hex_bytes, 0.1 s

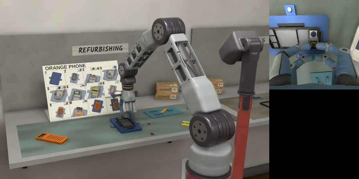R -30 637 1625, 0 100 1, -38 -1 92, 11, tips 18 -15 130, 18 13 131, -18 8 130, -18 -8 130. Base. Camera 661, 0 29 96, 100 -1 0

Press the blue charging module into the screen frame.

7E78167A87C280B79CD998007E080180082380080082D8078007D3807800800800
